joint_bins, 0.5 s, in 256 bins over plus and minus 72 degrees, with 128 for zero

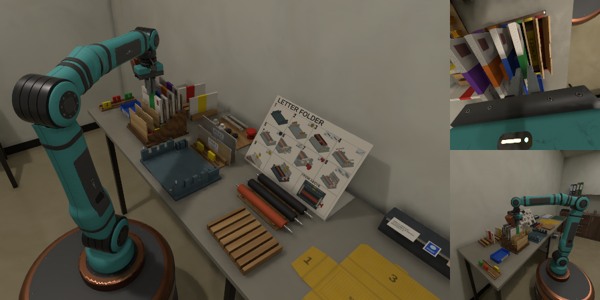R joints -33 -12 107 0 85 -52, 459 259 205, 0 0 -100, -100 8 0, 10. Camera -162 -809 802, 58 56 -59, 72 -69 6

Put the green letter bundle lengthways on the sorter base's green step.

128 128 130 128 126 128 0
